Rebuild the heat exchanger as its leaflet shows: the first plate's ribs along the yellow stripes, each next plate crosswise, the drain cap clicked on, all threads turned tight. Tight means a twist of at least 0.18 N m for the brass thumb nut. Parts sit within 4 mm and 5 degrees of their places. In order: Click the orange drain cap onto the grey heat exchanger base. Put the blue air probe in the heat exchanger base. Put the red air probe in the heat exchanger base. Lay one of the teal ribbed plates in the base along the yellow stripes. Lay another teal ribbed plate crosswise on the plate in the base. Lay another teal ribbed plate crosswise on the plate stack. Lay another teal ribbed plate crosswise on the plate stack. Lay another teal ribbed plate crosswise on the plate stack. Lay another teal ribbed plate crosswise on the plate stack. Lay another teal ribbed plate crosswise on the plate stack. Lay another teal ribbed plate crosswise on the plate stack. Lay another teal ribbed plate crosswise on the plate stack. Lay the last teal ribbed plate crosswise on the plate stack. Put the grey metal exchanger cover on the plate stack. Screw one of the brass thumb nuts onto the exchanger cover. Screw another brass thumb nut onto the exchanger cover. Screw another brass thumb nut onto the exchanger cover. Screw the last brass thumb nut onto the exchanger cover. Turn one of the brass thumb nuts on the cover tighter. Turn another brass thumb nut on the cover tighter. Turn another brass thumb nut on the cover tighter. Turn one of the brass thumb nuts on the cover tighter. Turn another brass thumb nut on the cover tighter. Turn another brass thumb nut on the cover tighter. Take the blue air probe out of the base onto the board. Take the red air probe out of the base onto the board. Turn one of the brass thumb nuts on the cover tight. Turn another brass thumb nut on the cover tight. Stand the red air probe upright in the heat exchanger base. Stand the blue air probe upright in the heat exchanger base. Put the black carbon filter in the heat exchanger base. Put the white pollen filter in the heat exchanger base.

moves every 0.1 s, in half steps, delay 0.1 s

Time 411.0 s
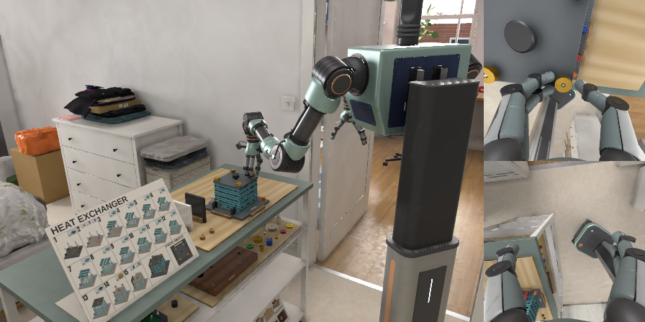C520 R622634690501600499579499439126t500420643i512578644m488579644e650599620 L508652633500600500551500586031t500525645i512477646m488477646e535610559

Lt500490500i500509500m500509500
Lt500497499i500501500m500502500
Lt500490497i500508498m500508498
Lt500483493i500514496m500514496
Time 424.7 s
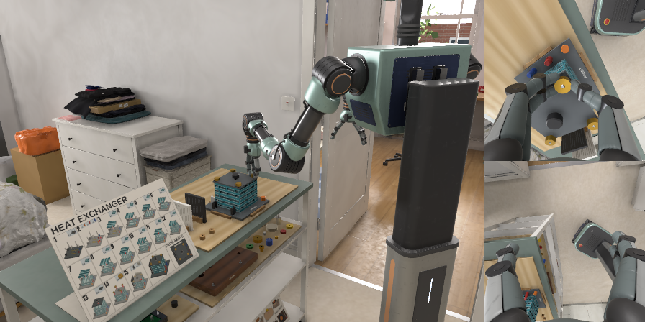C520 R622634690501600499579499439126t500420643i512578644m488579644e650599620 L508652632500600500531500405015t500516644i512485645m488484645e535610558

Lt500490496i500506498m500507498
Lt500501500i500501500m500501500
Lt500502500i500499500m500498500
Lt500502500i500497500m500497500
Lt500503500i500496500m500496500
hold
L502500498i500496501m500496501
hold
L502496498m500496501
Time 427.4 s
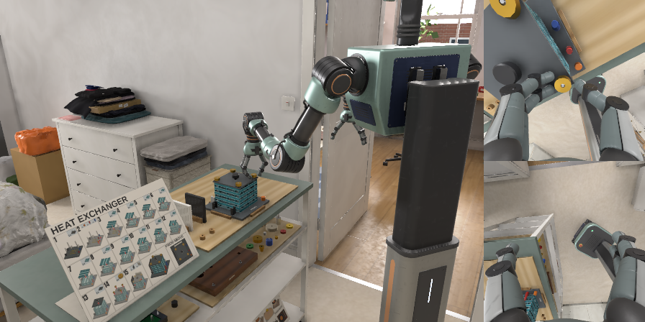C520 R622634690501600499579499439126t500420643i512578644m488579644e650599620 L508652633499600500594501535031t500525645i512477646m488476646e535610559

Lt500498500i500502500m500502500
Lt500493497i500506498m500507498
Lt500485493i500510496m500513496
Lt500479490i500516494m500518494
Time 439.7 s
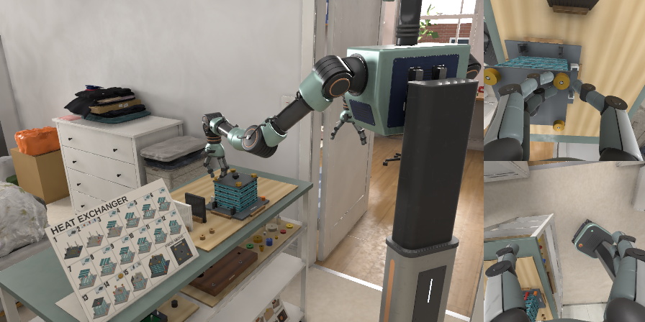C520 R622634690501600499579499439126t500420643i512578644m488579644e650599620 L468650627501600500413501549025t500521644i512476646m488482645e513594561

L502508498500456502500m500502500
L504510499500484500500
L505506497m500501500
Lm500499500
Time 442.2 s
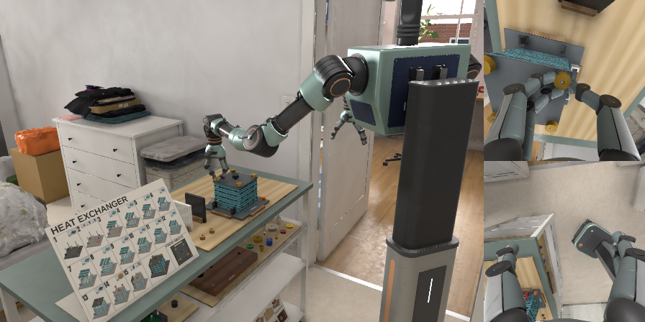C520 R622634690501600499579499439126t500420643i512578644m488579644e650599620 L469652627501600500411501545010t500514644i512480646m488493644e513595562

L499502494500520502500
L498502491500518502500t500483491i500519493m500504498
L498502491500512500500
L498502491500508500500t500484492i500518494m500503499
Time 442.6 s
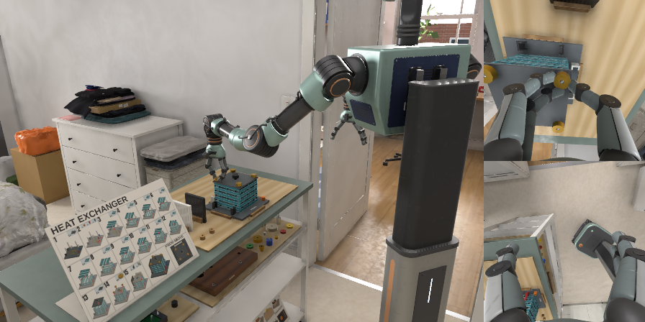C520 R622634690501600499579499439126t500420643i512578644m488579644e650599620 L469652628500600500417501555010t500513644i512480646m488493644e514595562

L498502491500508502500i500519493
L498502491500508502500i500520493
L498502491500508500500i500521492
L498502491500508500500
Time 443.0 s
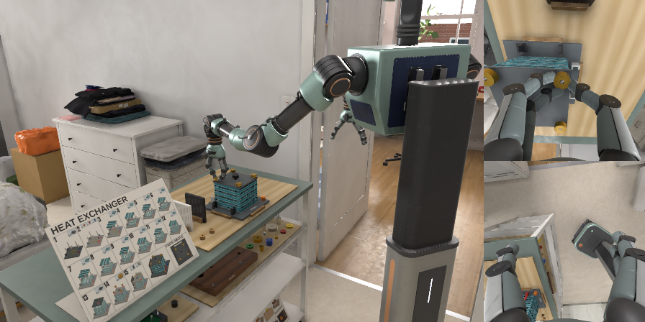C520 R622634690501600499579499439126t500420643i512578644m488579644e650599620 L469652628500600500419501559010t500513644i512480646m488493644e514595562

L497502493500512502500
L497502493500518502500
L497502493502520500500i500520493m500502499
L495502493502518500500
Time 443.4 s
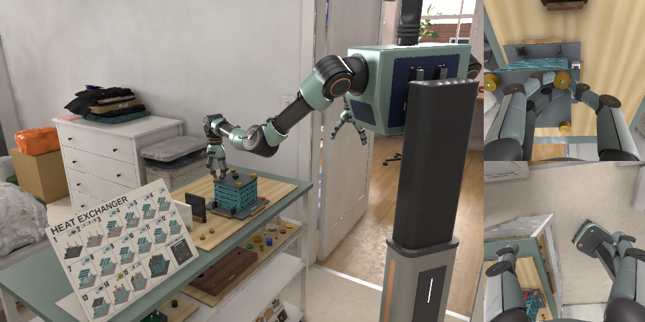C520 R622634690501600499579499439126t500420643i512578644m488579644e650599620 L469652628500600500425501566010t500513644i512480646m488493644e514595562

hold
L495502493
hold
hold
L500498498500500500500
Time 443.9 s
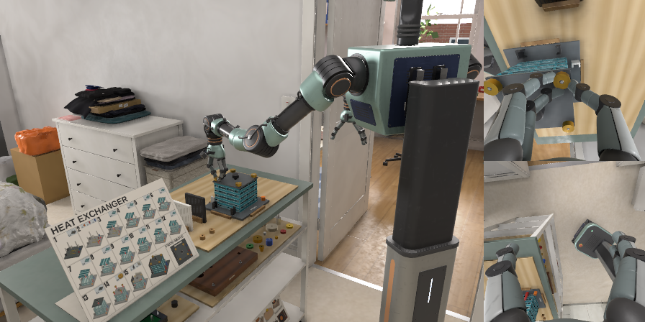C520 R622634690501600499579499439126t500420643i512578644m488579644e650599620 L469652628501600500429500570010t500513644i512480646m488493644e513595561

hold
Li500524491
hold
L502498498500500500500
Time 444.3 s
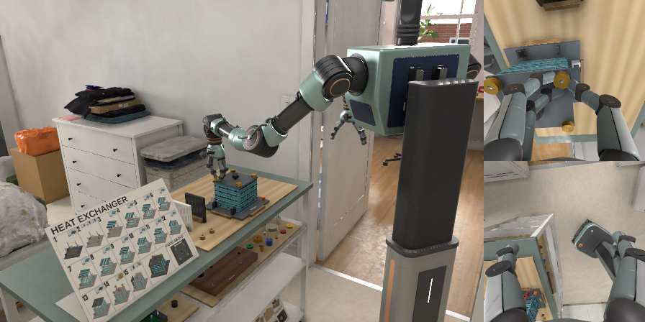C520 R622634690501600499579499439126t500420643i512578644m488579644e650599620 L469652628501600500428501569010t500513644i512480646m488493644e514595562

hold
hold
hold
L502498498500500500500
hold
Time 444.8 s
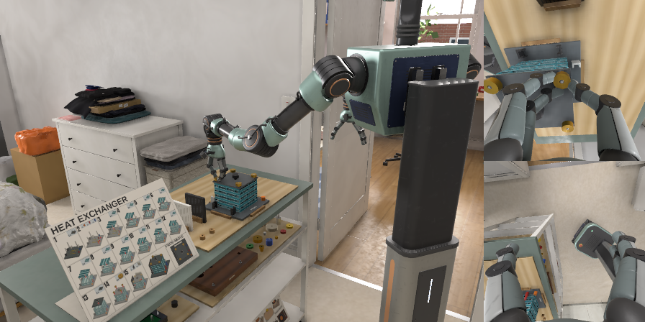C520 R622634690501600499579499439126t500420643i512578644m488579644e650599620 L469652628501600499428501569010t500513644i512480646m488493644e514595562

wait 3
Lt500492497i500513496m500501500
Lt500499500i500501500m500501500
Lt500501500i500499500m500498500
L502498498t500503500i500498500m500497500
Lt500504500i500497500m500496500
Lt500508500i500494500m500488501
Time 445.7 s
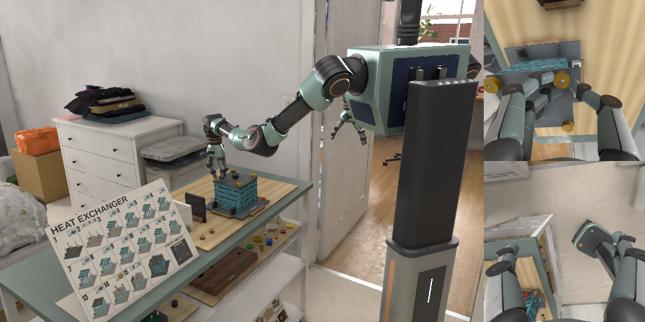C520 R622634690501600499579499439126t500420643i512578644m488579644e650599620 L469652628502600499428502569014t500516644i512477646m488491644e514594562

Li500493500m500485501
Lt500506501i500493501m500487502
Li500494501m500494502
Lm500498501
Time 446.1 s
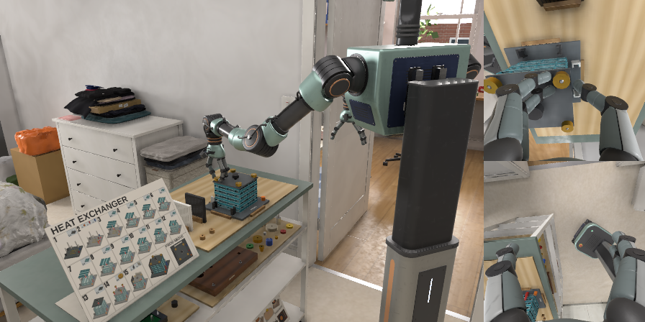C520 R622634690501600499579499439126t500420643i512578644m488579644e650599620 L469652628502600499428502569032t500523645i512472646m488477646e514594562

L501494494t500501500i500496500
L498488489502504502500t500501500i500497500
L499484487501486504500i500501500
L502490492500448502500i500505500
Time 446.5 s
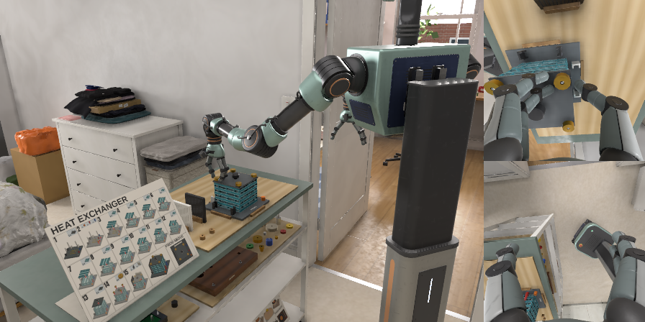C520 R622634690501600499579499439126t500420643i512578644m488579644e650599620 L468651627500600500428501569036t500525645i512468647m488476646e513595561

L503496497500422500500i500508500
L502500498500416500500
L502504498500434500500
L502510498500468500500
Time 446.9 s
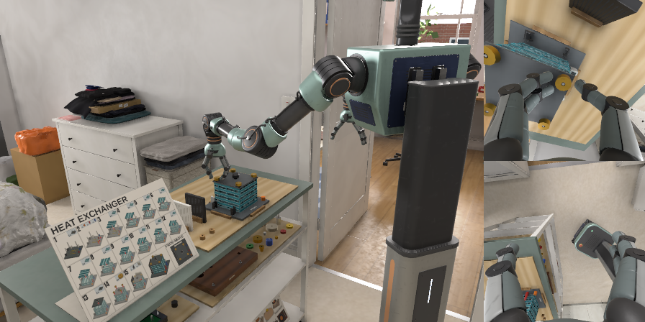C520 R622634690501600499579499439126t500420643i512578644m488579644e650599620 L468651626500600500402500521032t500525645i512475647m488476646e513595560

L502510498
hold
hold
L502504498
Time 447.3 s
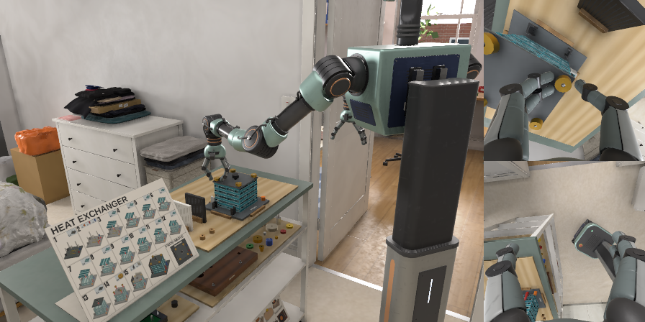C520 R622634690501600499579499439126t500420643i512578644m488579644e650599620 L468652626501600500401501513031t500525645i512476646m488477646e513595560

hold
Lt500492500i500508500m500507500
Lt500488500i500511500m500511500
Lt500492500i500508500m500508500
Lt500495498i500503499m500503499
Lt500487493i500509496m500506497
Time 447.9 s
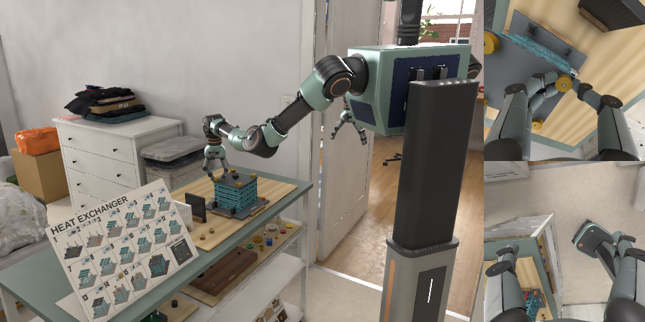C520 R622634690501600499579499439126t500420643i512578644m488579644e650599620 L468652626501600500401501513018t500518646i512482647m488484646e513595560

Lt500480490i500515494m500512495
L503502497502504502500t500480490i500516494m500513495
L505500497502512502500t500479490i500517494m500514495
L503500497500516500500m500513495
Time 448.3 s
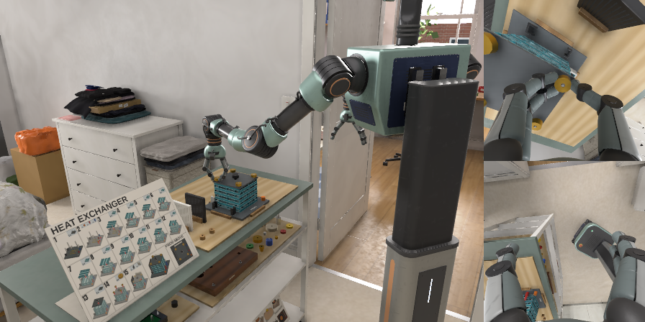C520 R622634690501600499579499439126t500420643i512578644m488579644e650599620 L468652626500600500401500514015t500516644i512483645m488485645e513595560

L503500497500518500500
L503500497500518500500
L503500497500520500500
L505500497500520502500
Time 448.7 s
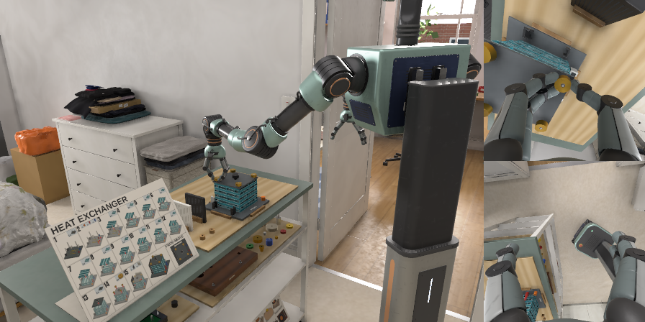C520 R622634690501600499579499439126t500420643i512578644m488579644e650599620 L468652626500600500403500525014t500516644i512484645m488486645e513595560

L505500497500518502500
L503500497500516500500
L503500497500512500500
L503500497500510500500
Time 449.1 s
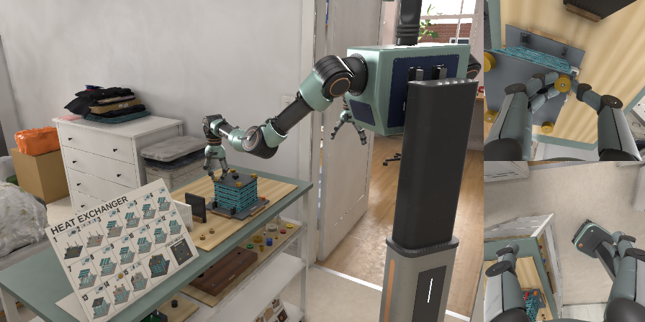C520 R622634690501600499579499439126t500420643i512578644m488579644e650599620 L468652626500600500407500537014t500516644i512483645m488487645e513595560

L503500495500510500500
L503500495500508500500
L502498498500498500500
hold
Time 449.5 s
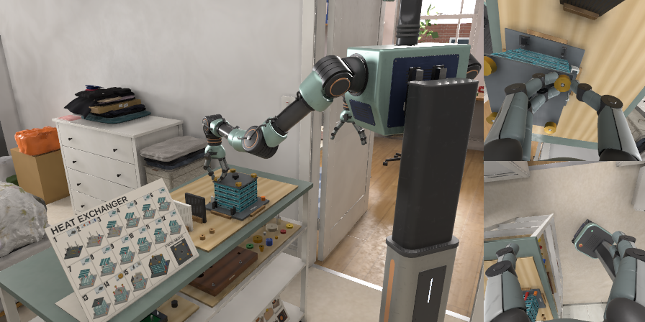C520 R622634690501600499579499439126t500420643i512578644m488579644e650599620 L468652626500600500409500541014t500516644i512483645m488487645e513595560

hold
hold
hold
L502498498500508500500
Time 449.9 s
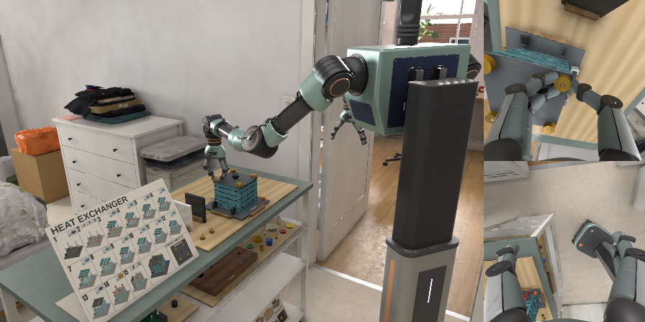C520 R622634690501600499579499439126t500420643i512578644m488579644e650599620 L468652626501600500408501539014t500516644i512483645m488487645e513595561

L502498498500514500500
hold
L503498497
hold
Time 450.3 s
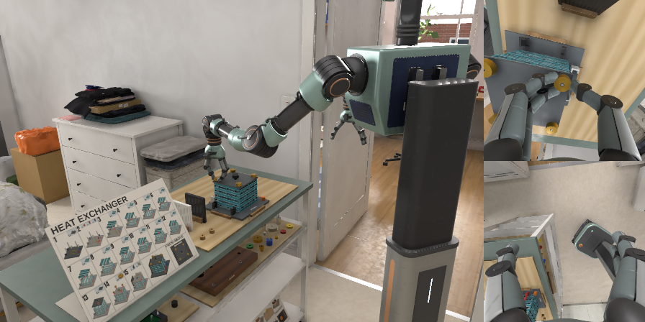C520 R622634690501600499579499439126t500420643i512578644m488579644e650599620 L468652627501600499410501544014t500516644i512483645m488487645e513595561

hold
L503500497t500490496i500509497m500506498
L503502497t500501500i500501500m500501500
Lt500502500i500499500m500499500
L503500497t500502500i500497500m500497500
L501488496t500502500i500496501m500495500
L501472496502498500500t500504500i500494501m500493501
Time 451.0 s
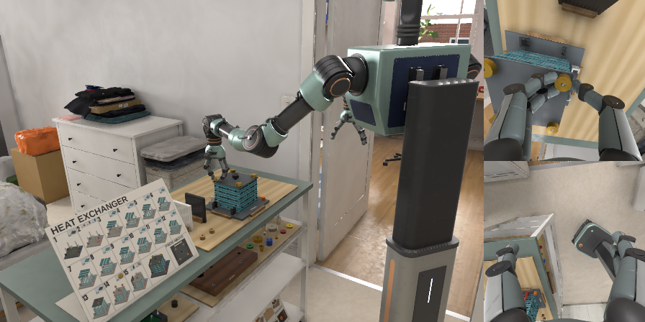C520 R622634690501600499579499439126t500420643i512578644m488579644e650599620 L468652626501600500410501544018t500519645i512482645m488486645e513595561

L508458493502474500500t500505500m500492501
L519452488500446500500i500498501m500493501
L529464478500424500500m500496501
L539482472500408500500m500499500
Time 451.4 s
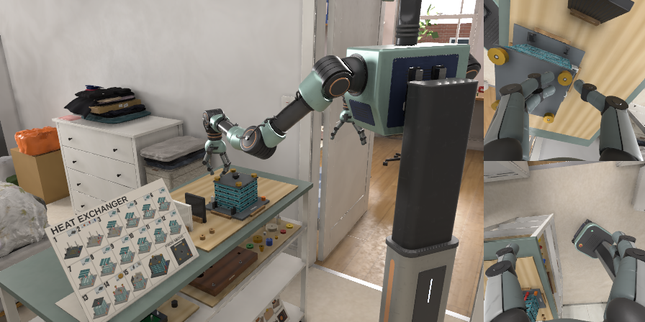C520 R622634690501600499579499439126t500420643i512578644m488579644e650599620 L470645625501600500403500525030t500524645i512476646m488477646e512595557

L541492470498400500500
L539496472500402500500
L537496471500402500500
L537496471500400500500
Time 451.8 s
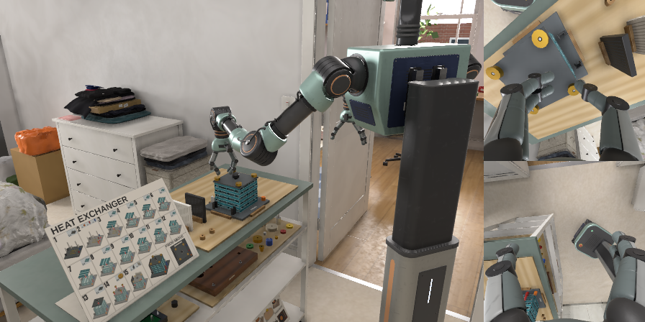C520 R622634690501600499579499439126t500420643i512578644m488579644e650599620 L478643619500600500410500456031t500524645i512477647m488476646e511597548

L539496472500398498500
L541498472500398498500
L537506471500398500500
L537516473500398500500
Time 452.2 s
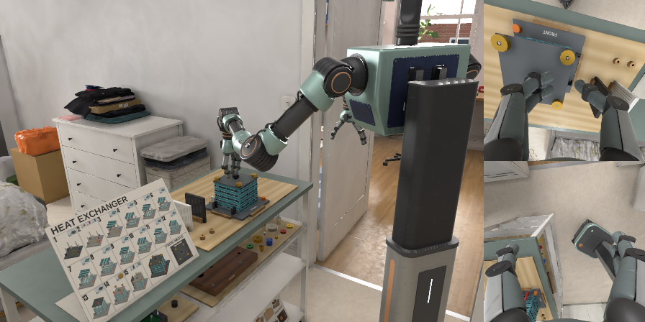C520 R622634690501600499579499439126t500420643i512578644m488579644e650599620 L485643613500600500464500407031t500524645i512477647m488476646e511598539

L531528478500410500500
L520536486500434498500
L510536492500458498500
L505526497i500499500
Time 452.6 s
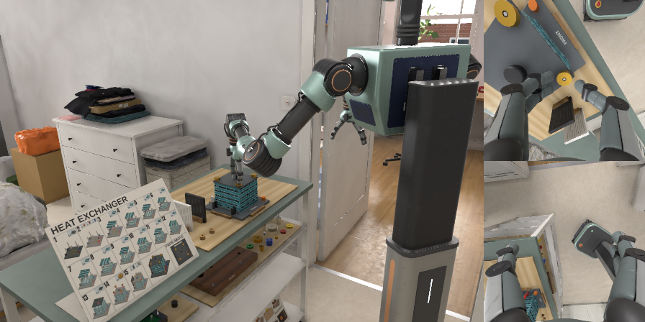C520 R622634690501600499579499439126t500420643i512578644m488579644e650599620 L491649609500600500527500404031t500524645i512477647m488476646e514600533

L502512498
Li500499500
Lm500500501
L503502497m500500501
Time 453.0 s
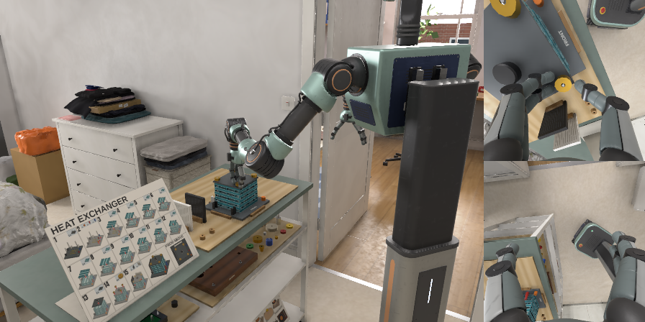C520 R622634690501600499579499439126t500420643i512578644m488579644e650599620 L492652609500600501534501406031t500524645i512477646m488476646e515601533

Li500498501
L503502497498500500500
Lt500499501i500501501m500502501
Lt500490500i500510500m500510500
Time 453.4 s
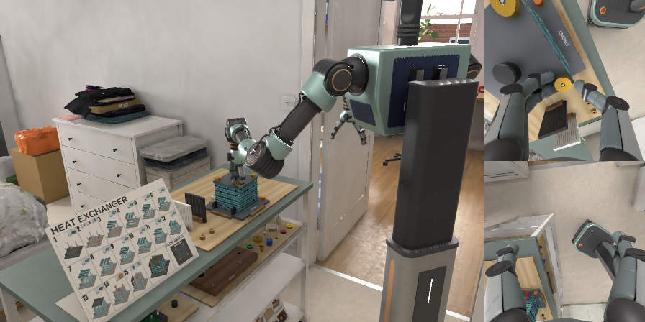C520 R622634690501600499579499439126t500420643i512578644m488579644e650599620 L492652609500600501534501406031t500524645i512477646m488476646e515601533

Lt500489500i500511500m500512500
Lt500496499i500505499m500505499
Lt500490495i500508497m500507497
Lt500481491i500514494m500513494
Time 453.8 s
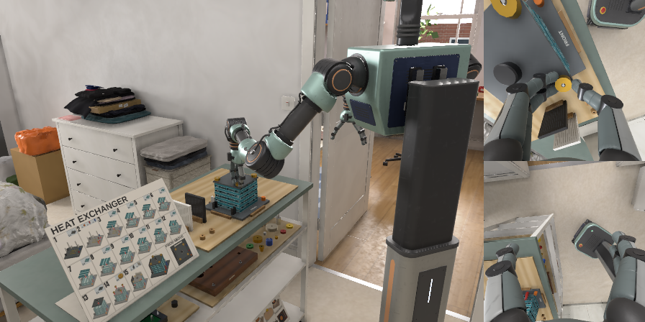C520 R622634690501600499579499439126t500420643i512578644m488579644e650599620 L492652609500600501535501406019t500519646i512483647m488483647e515601533

L503502497498502500500t500479490i500516494m500515494
L503502497498522500500t500479490i500516494m500516494
L501500496500548500500i500516494
L501500496500562500500
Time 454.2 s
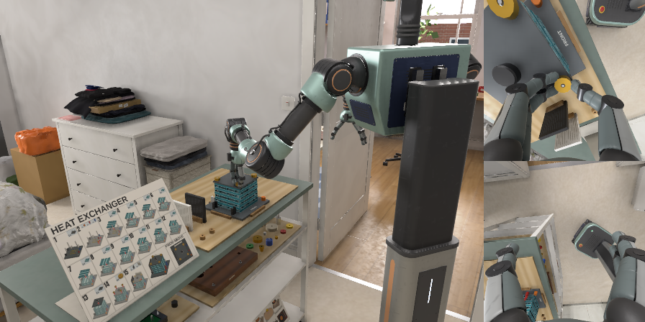C520 R622634690501600499579499439126t500420643i512578644m488579644e650599620 L492652609500600500529500404016t500517644i512484646m488484645e515601533

L501500496498564500500
L503500497498544500500
L503500497500518500500
hold
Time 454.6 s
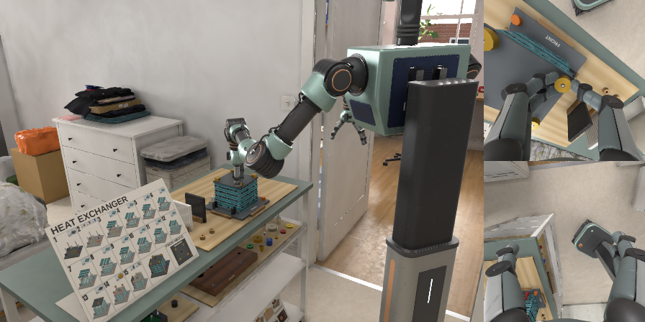C520 R622634690501600499579499439126t500420643i512578644m488579644e650599620 L491652609501600500490500401015t500517644i512484646m488484645e515601533

hold
L503500497498508502500
L503500497498516502500
L503500497498518500500
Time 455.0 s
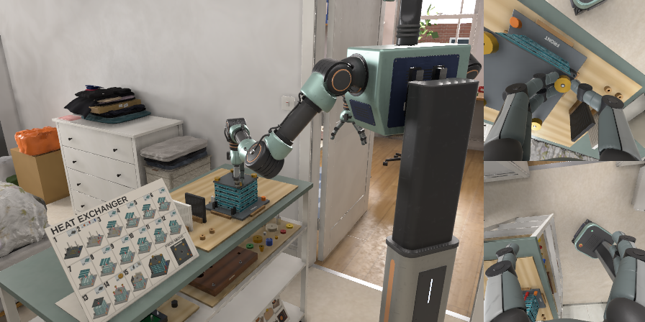C520 R622634690501600499579499439126t500420643i512578644m488579644e650599620 L491652609500600501486501401015t500517644i512484646m488484645e515601533

L503500497500518500500
L501500496500520500500
L503500497498520500500
L503500497498518500500
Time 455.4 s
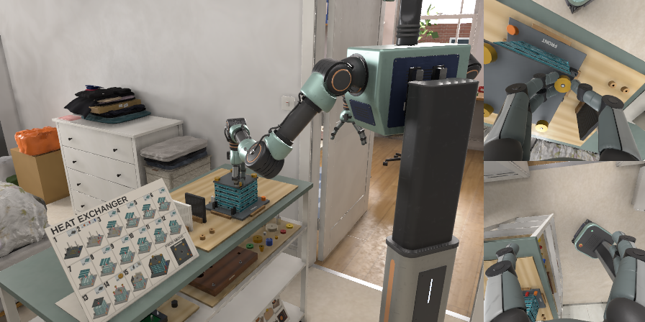C520 R622634690501600499579499439126t500420643i512578644m488579644e650599620 L491652609500600501473501404015t500517644i512484645m488484645e515601533

L503500497500518500500
L503500497500518502500
L503500497498518502500
L503500497498518500500
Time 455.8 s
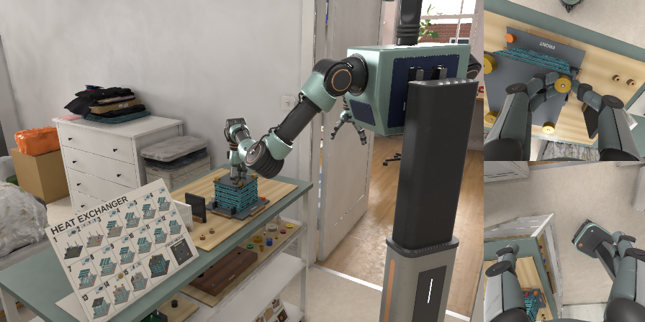C520 R622634690501600499579499439126t500420643i512578644m488579644e650599620 L491652609500600501461501408015t500517644i512484645m488484645e515601533

L501500496500518500500
L501500496500518500500
L503500497498520500500
L503500497498520500500
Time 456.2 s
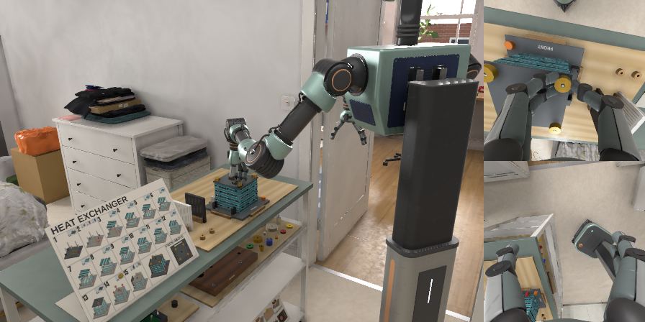C520 R622634690501600499579499439126t500420643i512578644m488579644e650599620 L491652609500600501450501414015t500517644i512484645m488484645e515601533

L503500497500518502500
L503500497500518502500
L503500497498518500500
L501500496498518500500
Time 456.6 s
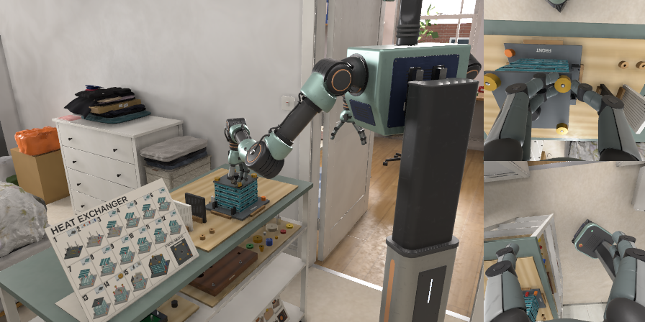C520 R622634690501600499579499439126t500420643i512578644m488579644e650599620 L491652609500600501439500421015t500517644i512484645m488484645e515601533

L501500496500518500500
L503500497500518500500
L503500497500518502500
L503500497498520502500
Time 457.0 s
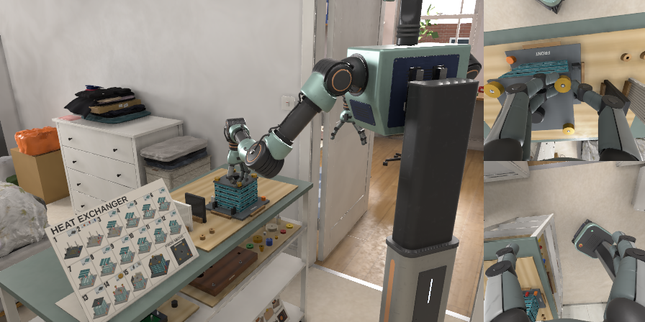C520 R622634690501600499579499439126t500420643i512578644m488579644e650599620 L491652609501600501430501429015t500517644i512484645m488484645e515601533

L501500496498520500500
L501500496500518500500
L503500495500518502500
L503500495500520502500
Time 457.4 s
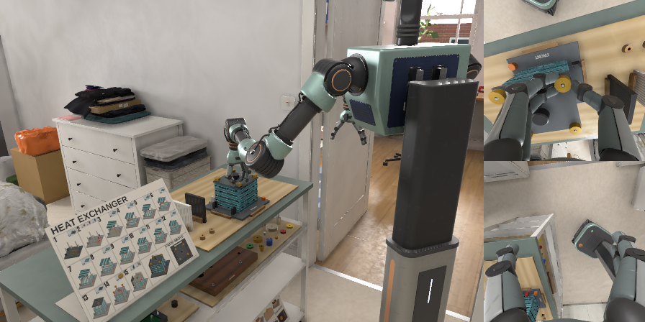C520 R622634690501600499579499439126t500420643i512578644m488579644e650599620 L491652609501600501421501439016t500517644i512484646m488485645e515601533

L503500495498518500500
L503500495498512500500
hold
hold
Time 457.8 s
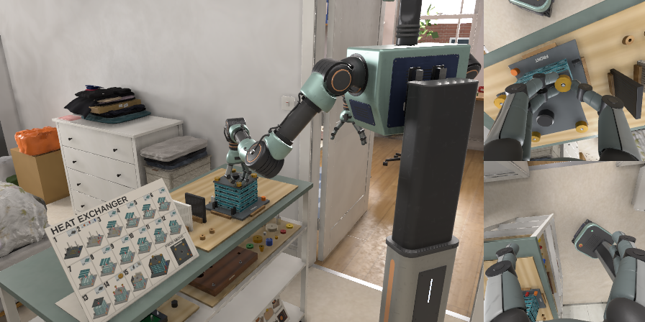C520 R622634691501600499579499439126t500420643i512578644m488579644e650599620 L491652610501600500415501448015t500517644i512483646m488486645e515601533

L504502493t500484494i500513496m500510497
L504504493t500495498i500505499m500503499
Lt500501500i500499500m500499500
L502502492t500502500i500498500m500498500
L502492492t500503500i500497500m500497500
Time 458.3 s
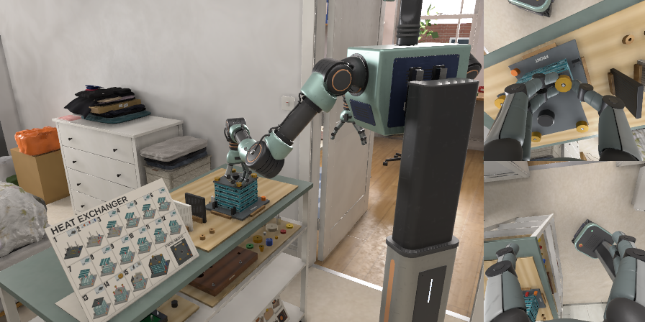C520 R622634690501600499579499439126t500420643i512578644m488579644e650599620 L491652610500600500415500448018t500519645i512483646m488485645e515601533

L503484495500496500500t500504500i500496500m500496500
L503484497500468500500
L503490497500436500500t500501499m500498499
L502494498500422502500
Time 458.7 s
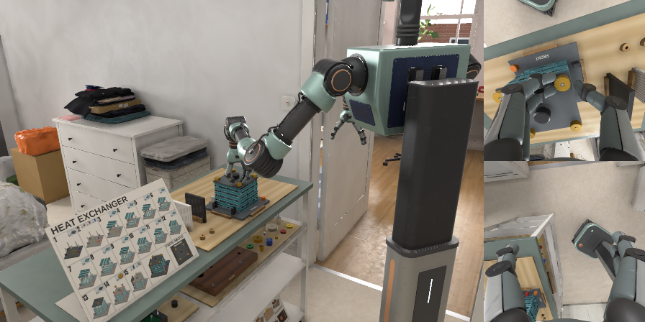C520 R622634690501600499579499439126t500420643i512578644m488579644e650599620 L491650609501600500425501434026t500522645i512479646m488480646e514600533

L504498499500422502500
L504500499500418500500m500501500
L502502498500426500500t500501501i500499501m500498501
L503508497500452500500t500502502i500498501
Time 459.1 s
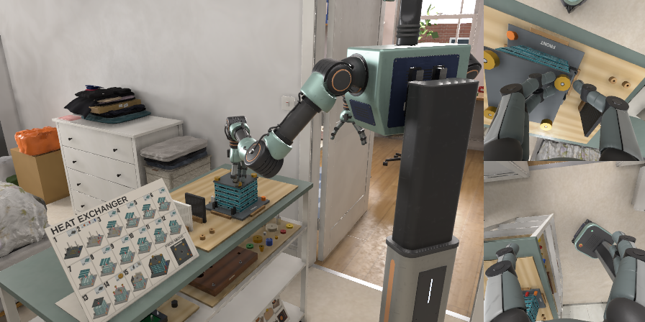C520 R622634690501600499579499439126t500420643i512578644m488579644e650599620 L492650609500600500474500403026t500522644i512478646m488480645e514601533

L503514497t500503501m500497501
L502510498t500502501
hold
Li500498501m500498501
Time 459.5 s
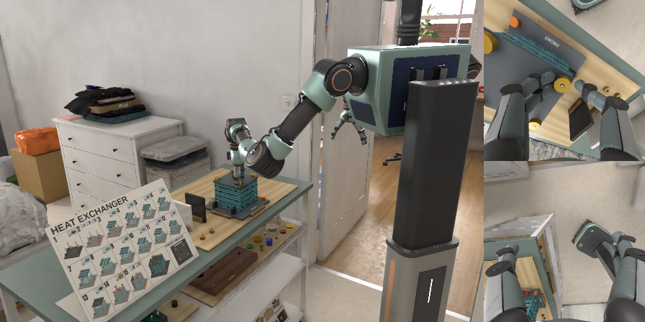C520 R622634690501600499579499439126t500420643i512578644m488579644e650599620 L492652609500600500488500401030t500525645i512478646m488478646e515601533

Lm500497501
L503504497t500496500i500502501m500502501
Lt500488500i500510501m500510501
L503504497t500494499i500503500m500503500
Lt500487495i500511497m500510497
